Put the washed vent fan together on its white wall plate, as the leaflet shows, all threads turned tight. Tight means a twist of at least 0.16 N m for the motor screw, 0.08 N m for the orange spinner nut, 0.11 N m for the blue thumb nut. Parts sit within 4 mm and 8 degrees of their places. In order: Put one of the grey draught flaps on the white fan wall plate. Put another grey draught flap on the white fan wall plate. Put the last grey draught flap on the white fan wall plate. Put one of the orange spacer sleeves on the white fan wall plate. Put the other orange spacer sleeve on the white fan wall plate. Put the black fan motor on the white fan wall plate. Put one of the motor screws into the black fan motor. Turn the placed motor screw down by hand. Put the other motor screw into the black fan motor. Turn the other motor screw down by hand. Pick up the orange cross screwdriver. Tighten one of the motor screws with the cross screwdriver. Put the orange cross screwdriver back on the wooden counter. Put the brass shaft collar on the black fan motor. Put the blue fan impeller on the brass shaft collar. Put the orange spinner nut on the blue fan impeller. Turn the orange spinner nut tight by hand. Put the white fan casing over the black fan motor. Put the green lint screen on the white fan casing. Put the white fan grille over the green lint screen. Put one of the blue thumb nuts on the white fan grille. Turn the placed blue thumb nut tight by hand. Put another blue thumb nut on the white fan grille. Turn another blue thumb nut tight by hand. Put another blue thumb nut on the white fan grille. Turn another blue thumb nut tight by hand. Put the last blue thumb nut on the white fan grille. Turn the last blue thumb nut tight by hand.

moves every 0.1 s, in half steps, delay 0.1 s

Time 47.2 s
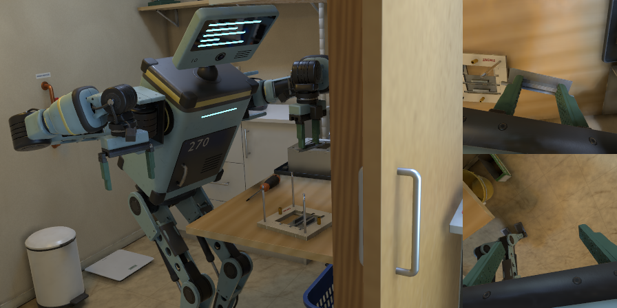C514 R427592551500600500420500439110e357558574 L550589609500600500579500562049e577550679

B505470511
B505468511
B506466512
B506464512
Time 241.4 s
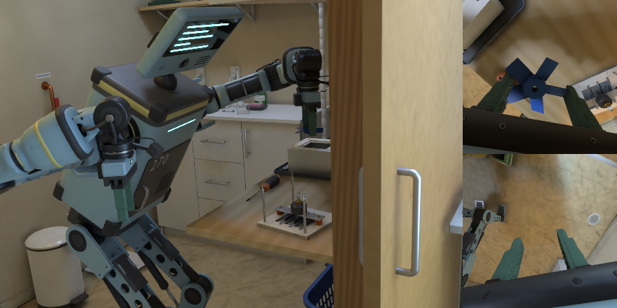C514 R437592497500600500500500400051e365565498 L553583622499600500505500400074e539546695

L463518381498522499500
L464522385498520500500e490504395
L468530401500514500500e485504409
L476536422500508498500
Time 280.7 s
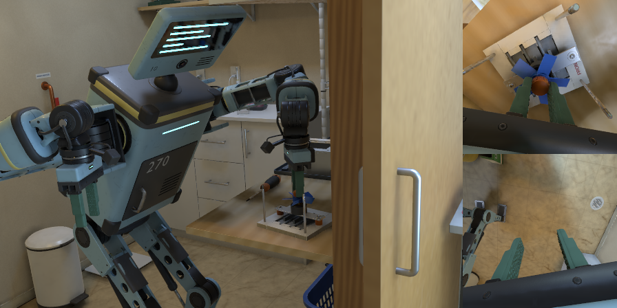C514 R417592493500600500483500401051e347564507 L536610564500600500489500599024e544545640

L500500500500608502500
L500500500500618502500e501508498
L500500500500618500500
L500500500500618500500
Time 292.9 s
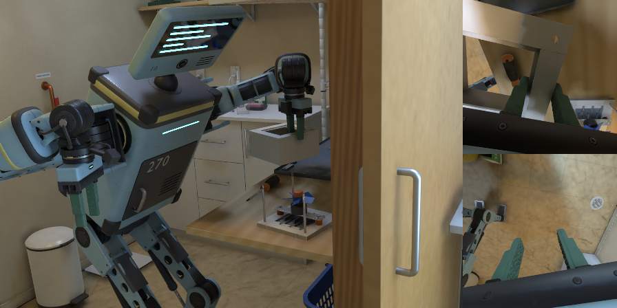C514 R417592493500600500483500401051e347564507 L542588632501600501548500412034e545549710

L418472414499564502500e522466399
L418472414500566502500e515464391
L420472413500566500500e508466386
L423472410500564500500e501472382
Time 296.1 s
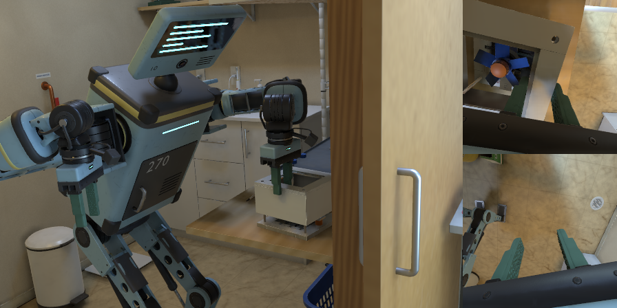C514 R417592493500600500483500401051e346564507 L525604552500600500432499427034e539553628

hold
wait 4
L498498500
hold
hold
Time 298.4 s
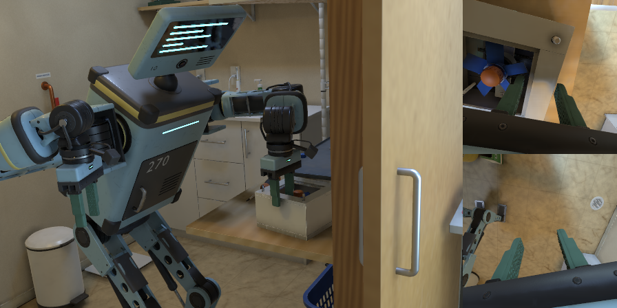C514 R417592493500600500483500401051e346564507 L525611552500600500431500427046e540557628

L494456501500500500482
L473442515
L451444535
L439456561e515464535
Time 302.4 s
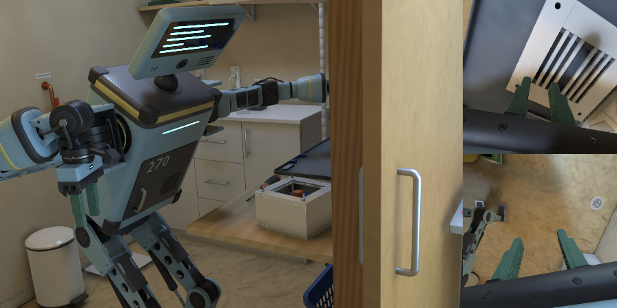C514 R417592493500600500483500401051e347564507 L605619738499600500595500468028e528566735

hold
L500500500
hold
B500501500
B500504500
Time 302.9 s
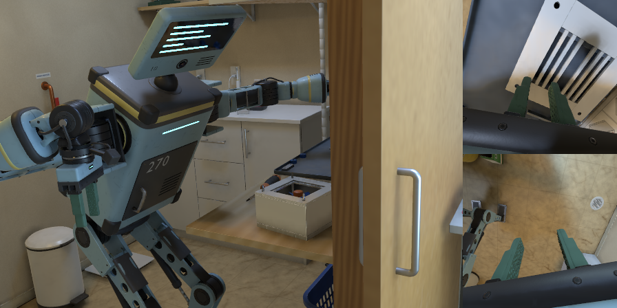C514 R417592493500600500483500401051e347564507 L605619738500600500595500468028e528565735

B500509500
B500515500
B500520500
B500524500
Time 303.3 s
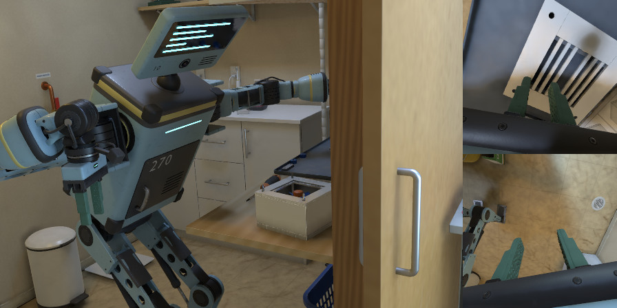C514 R420592497500600500483500401051e348564510 L608619742500600500595500468028e530565738

B500528500
B500531500
B500533500
B500535500
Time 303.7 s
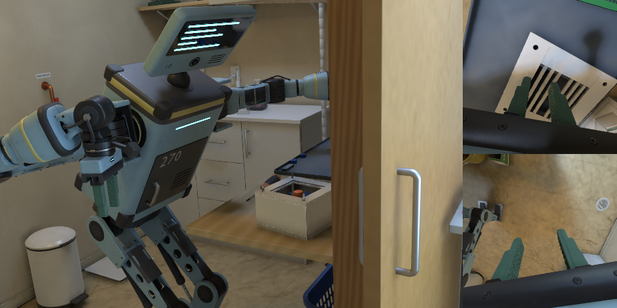C514 R427592509500600500483500401051e357564522 L616619754500600500595500468028e538565751

B501537500
B501537500
B500537500
B500536500
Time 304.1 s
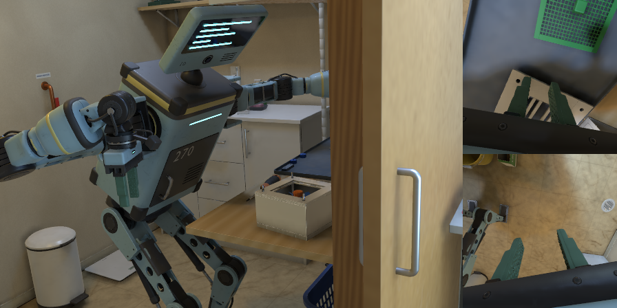C514 R437592522500600500483500401051e365564536 L625619767500600500595500468028e547565764

B500536500
B500534500
B500531499
B500527499
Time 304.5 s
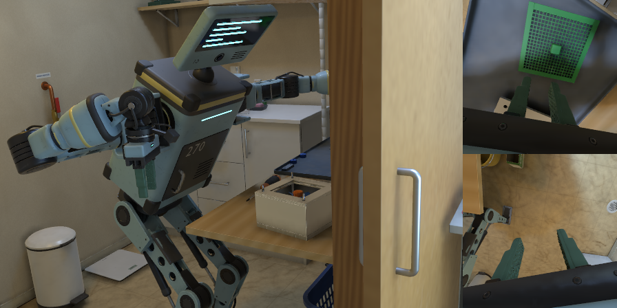C514 R444592533500600500483500401051e372564545 L632619778500600500595500468028e553565774

B500523500
B500519501
B500515500
B500510500
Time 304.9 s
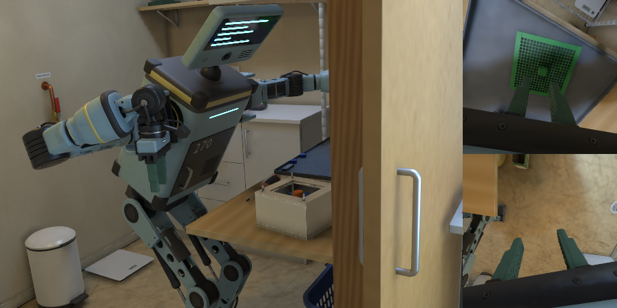C514 R449592541500600500483500401051e377564554 L637619786500600500595500468028e559565782

hold
hold
hold
hold
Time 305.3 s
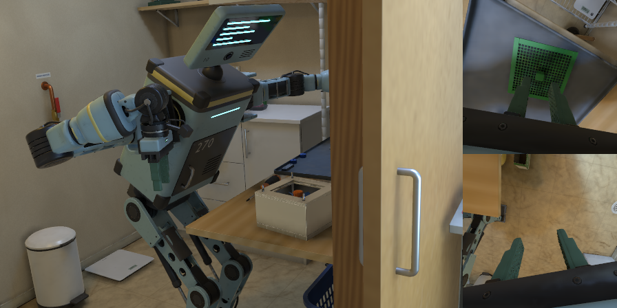C514 R449592543500600500483500401051e379564556 L638619787500600500595500468028e560565785

hold
hold
hold
hold
hold
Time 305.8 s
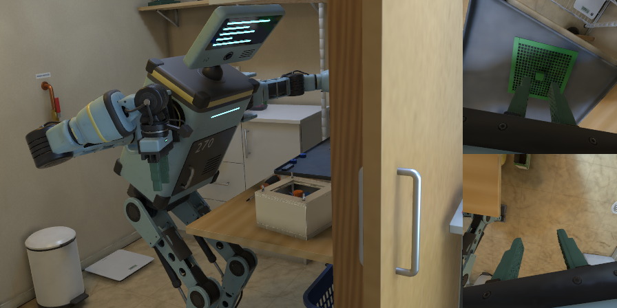C514 R449592543500600500483500401051e379564556 L638619787500600500595500468028e560565784

hold
L500520502
L500538502
L500544502
L500536502
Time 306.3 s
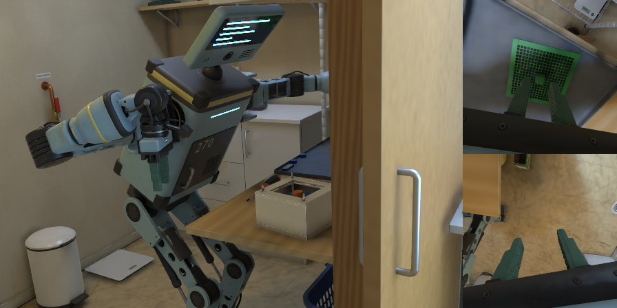C514 R449592543500600500483500401051e379564556 L638623788500600500595500468028e561566784

L500520502
L498506500
hold
L500500500500500500472
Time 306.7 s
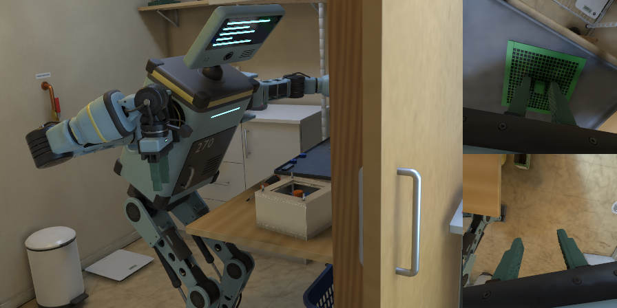C514 R449592543500600500483500401051e379564556 L638628788500600500595500468028e561567784

hold
hold
hold
hold
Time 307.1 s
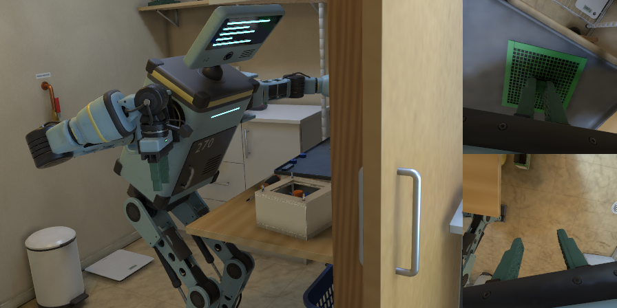C514 R449592543500600500483500401051e379564556 L638628788500600500595500468013e561567784

hold
L500490500
L497478495
L481466468
L465460437
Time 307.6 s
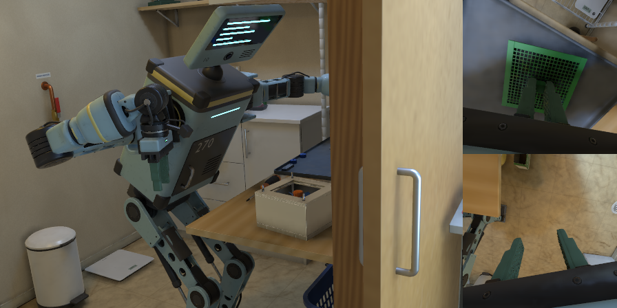C514 R449592543500600500483500401051e379564556 L637625787500600500595500468013e560567784

L452462415
L444466401500502500500
L440470396498506500500
L440472396499512502500
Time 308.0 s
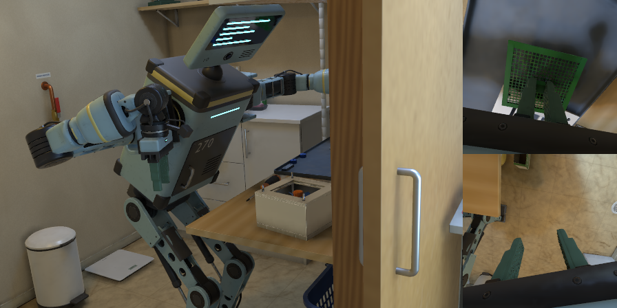C514 R449592543500600500483500401051e379564556 L625616765501600500594499466013e552565792

L440474394499520502500
L440474394499526502500
L440476394499530502500
L439476392499534502500
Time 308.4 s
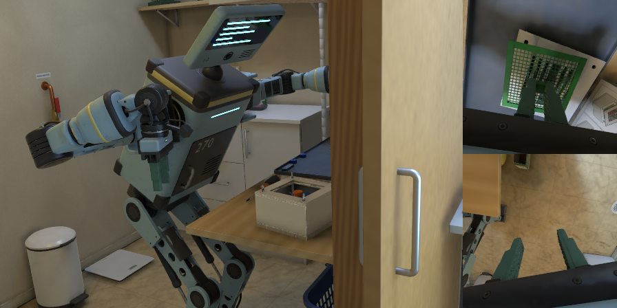C514 R449592543500600500483500401051e379564556 L612611743500600500587500450013e552564791

L440478394498536500500
L440478394498538500500
Re500500502 L440478394500540502500e542496462
Re500500502 L442476395500540502500e548492455
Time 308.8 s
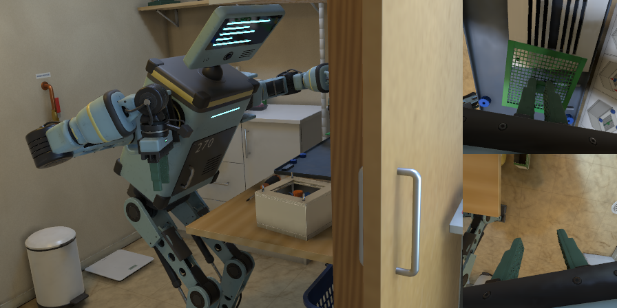C514 R449592543500600500483500401051e379564556 L599606721500600500570500428013e559564786

L442476395499542502500e553492447
L440478396499544502500e556490438
L440478394500544500500
L440476394500546500500
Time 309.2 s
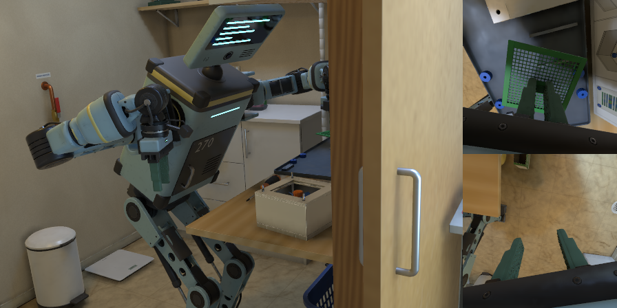C514 R449592543500600500483500401051e379565556 L588602701500600500547500412013e568563776

L440478396498546500500
L441478397499544502500
L442478395498544500500e543480392
Re499494502 L442476395500544500500e535474388
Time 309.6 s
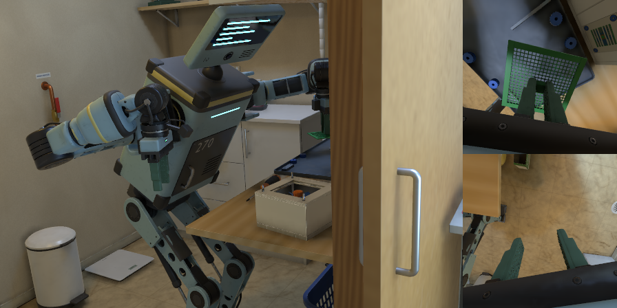C514 R449592543500600500483500401051e379565556 L573596676500600500511500401013e582559751

L442476395500542500500e527474381
L442478395498542500500
L448480392498540500500
L457480387498538500500e493460382
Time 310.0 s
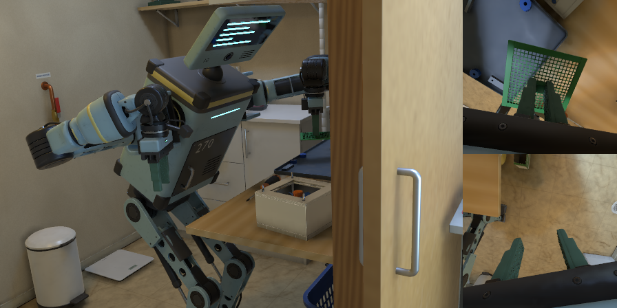C514 R449592543500600500483500401051e379565556 L562592656500600500483500401013e585555731

Re500496500 L481484385500536500500e484462390
L505488383498534500500e479476394
L536498390498530500500
L559506400498526500500
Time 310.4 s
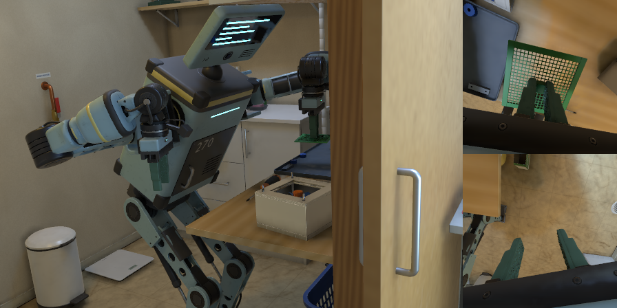C514 R449592543500600500483500401051e379564556 L561589629500600500456500410013e582549702

L570508420498522499500
L570510443500516498500
L546506472500508498500
hold
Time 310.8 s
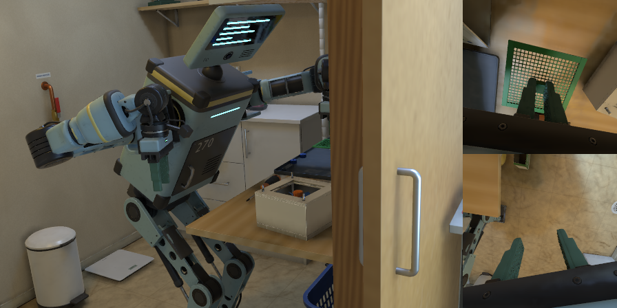C514 R449592543500600500483500401051e379564556 L573590616499600501446500416013e579550692

hold
L502500501
hold
B500497498
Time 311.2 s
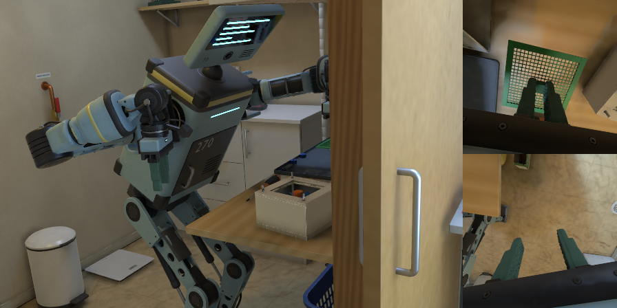C514 R449592543500600500483500401051e379564556 L574590615500600500445500416013e578550691

B500491495
B500484490
B499478487
B499474484
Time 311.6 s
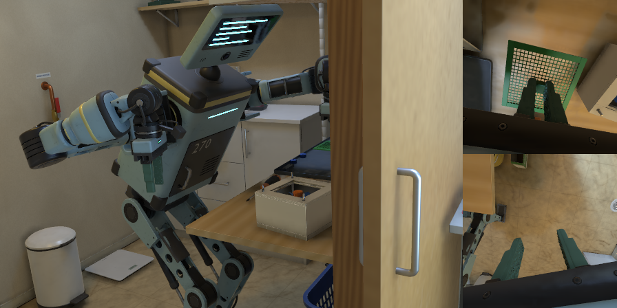C514 R444592539500600500481500402051e375564554 L570590609500600500444500417013e577550687

B499470481
B499467479
B499465479
B499464479
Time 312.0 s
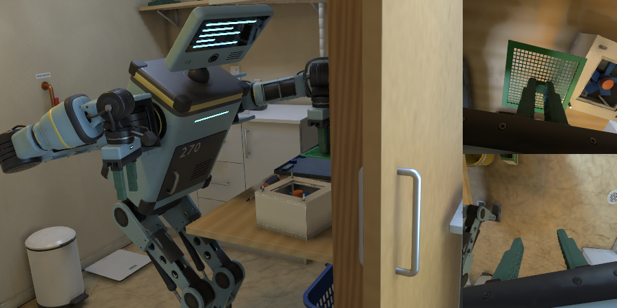C514 R426592527500600500475500403051e357564547 L556590589500600500438500421013e567550665

B499466479
B499468479
B499471482
B499475485
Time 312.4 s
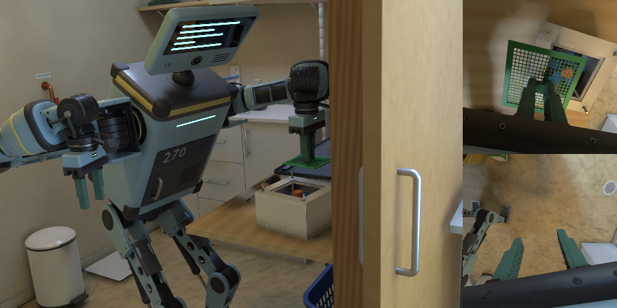C514 R410592519500600500469500405051e344564543 L544590574500600500434500425013e560550650

B499480488
B500485491
B500492495
hold
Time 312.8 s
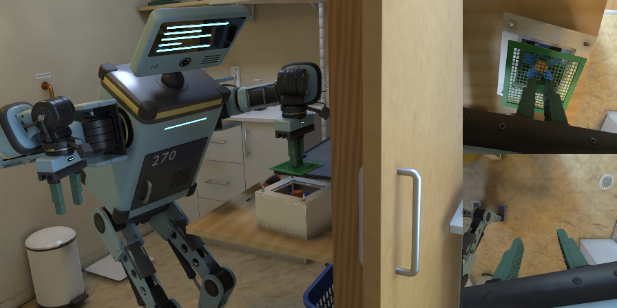C514 R400592514500600500466500406051e334564539 L535590564500600500432500427013e553550639

hold
hold
hold
hold
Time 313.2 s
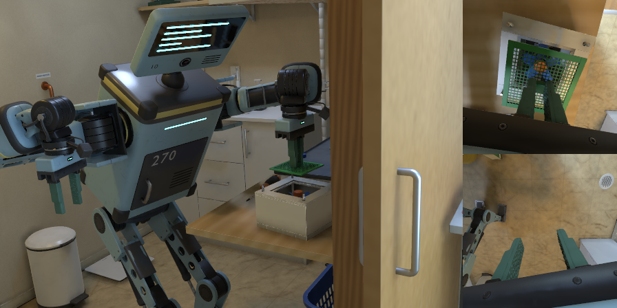C514 R401592514500600500466500406051e333564539 L536590564500600500432500427013e553550638

L500518498
L500534498
L500538498
L500530498
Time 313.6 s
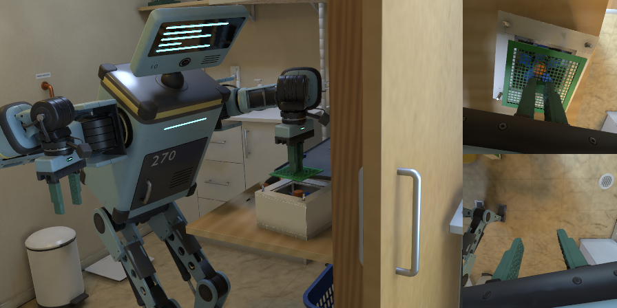C514 R400592514500600500466500406051e333564539 L535595564500600500432500427013e553553638

L500518500
hold
hold
L502520501
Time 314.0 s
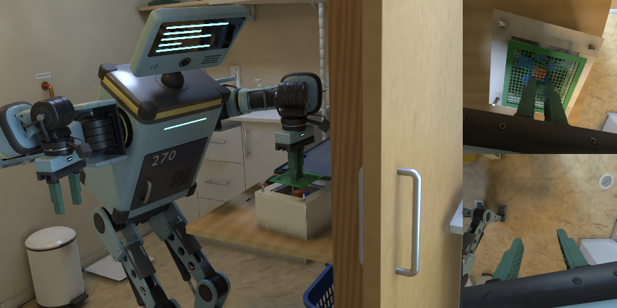C514 R400592514500600500466500406051e333564539 L535598564500600500432500427013e554555638

L503538503500502500500
L502536501
L502520500
L500512500
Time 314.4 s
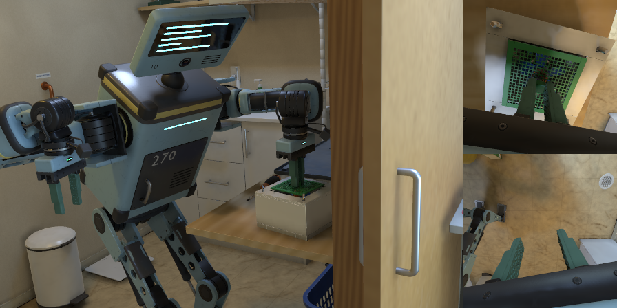C514 R400592514500600500466500406051e333564539 L536604564500600500431500428013e554558639

L500512500
hold
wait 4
L500502502
hold
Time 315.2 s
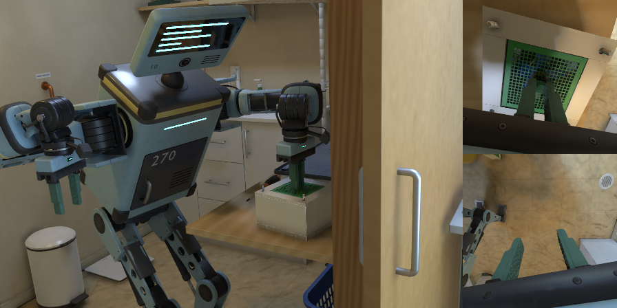C514 R400592514500600500466500406051e333564539 L536605564500600500431500428013e555559639

hold
hold
L500502500500500500510
hold
hold
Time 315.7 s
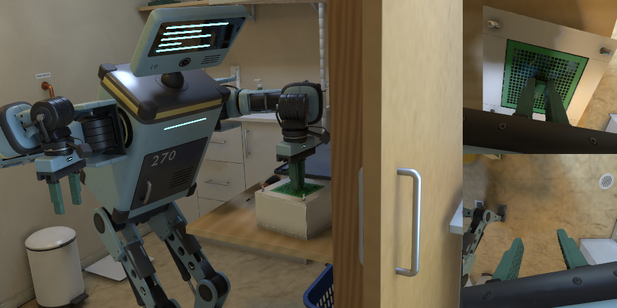C514 R400592514500600500466500406051e333564539 L536606564500600500431500428023e555559639

hold
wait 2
L500486500
L497472503500500500540
L471462518500500500540
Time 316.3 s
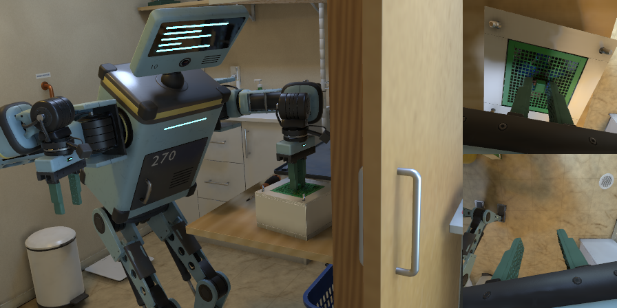C514 R400592514500600500466500406051e333564539 L536604564500600500431500428023e555558639

L445464537500500500540
L431478561500500500539
L432496581500498502500
L462506603500494502500e534500568
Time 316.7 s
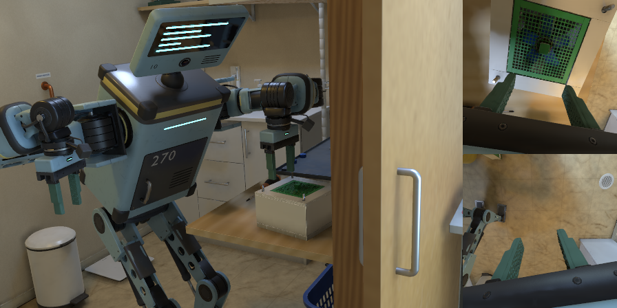C514 R400592514500600500466500406051e333564539 L523598576500600500431500427080e558555645

L500508614500488502500e540500593
L530508616500482502500
L545510612502476501500
L553510610502472501500
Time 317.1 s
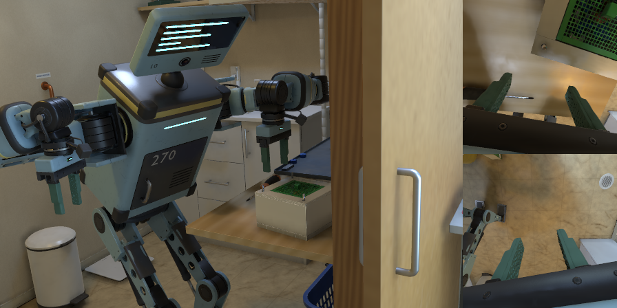C514 R400592514500600500466500406051e333564539 L527600600500600499441499419080e566556667

L556510607502470500500
L561510608502468500500
L560508606502466500500e492506632
L558508607500462502500e479506637
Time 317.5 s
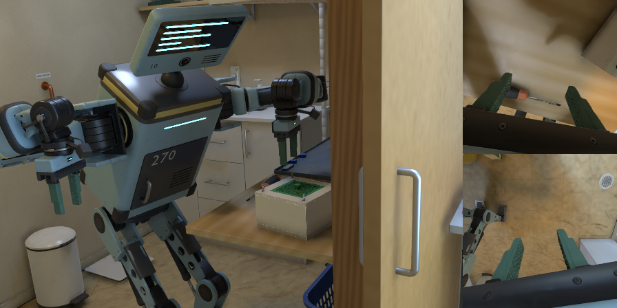C514 R400592514500600500466500406051e333564539 L538602621500600500459500409080e567559688

L558508605500462500500e469512628
L558508605502460500500e459512624
L558508605502460500500
L560508606500458500500
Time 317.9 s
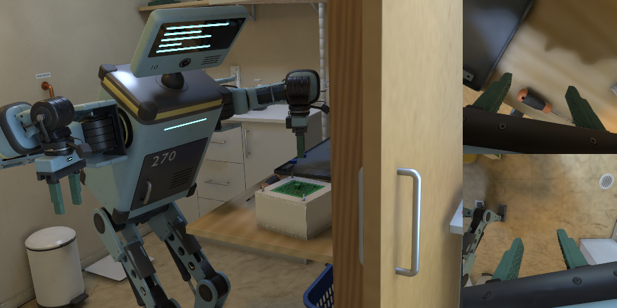C514 R400592514500600500466500406051e333565539 L551604643500600500487500401080e561561716

L560510606502458500500
L558508605502458500500
L558508605502458500500
L558508605500458500500
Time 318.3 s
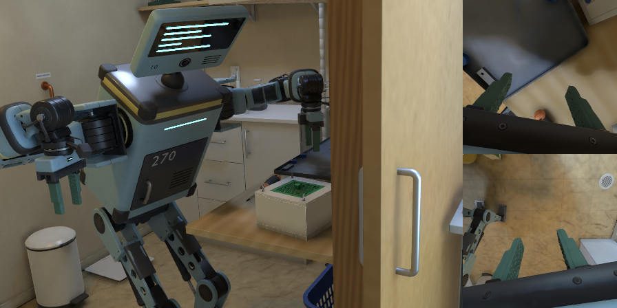C514 R400592514500600500466500406051e333564539 L563606666500600500518500402080e547564738

L560508604500460500500
L560508604502460500500e447504544
L557510603502460500500e455508534
L557510603502462500500e458506529
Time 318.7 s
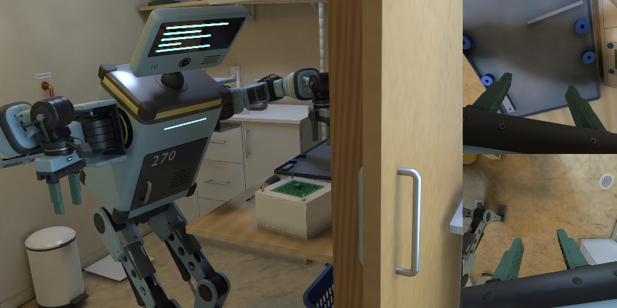C514 R400592514500600500466500406051e333564539 L578608691499600500550500414080e531565752

L560510604501464498500e468504521
L560510606501466498500e477502514
L560512604502468500500e487498507
L560514604500470500500e495500503
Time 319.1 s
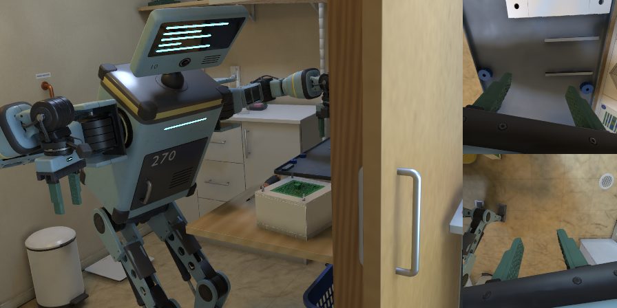C514 R400592514500600500466500406051e333564539 L589609711500600500568500427080e527565755

L559516603500472498500e500502500
L556518597501476498500e507502496
L549522588502482500500
L542526568502488500500
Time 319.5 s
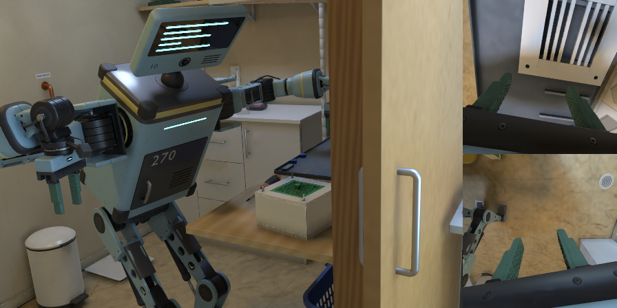C514 R400592514500600500466500406051e333564539 L601613733500600499581500442080e527566755

L531528548
L517518525
L506506507501500498500
hold
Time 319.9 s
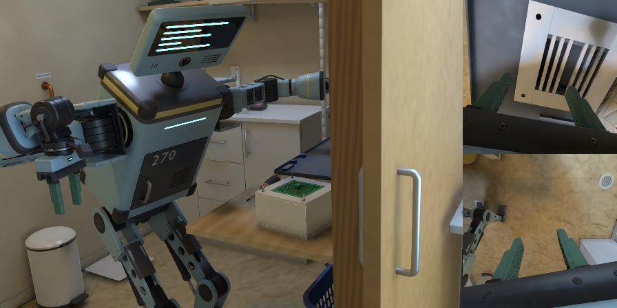C514 R400592514500600500466500406051e333564539 L606618742500600500584500445080e530565753

hold
hold
hold
L498520500
L498536500
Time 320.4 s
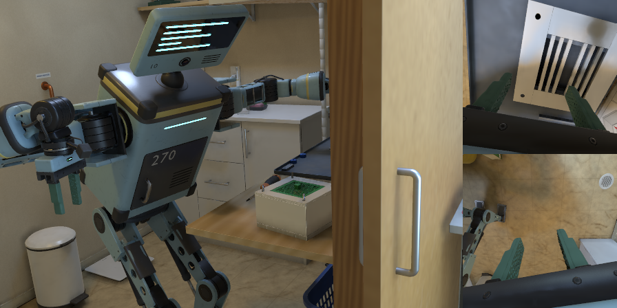C514 R400592514500600500466500406051e333564539 L606618742500600500584500445080e529565754

L498542500
L498536500
L500522500
hold
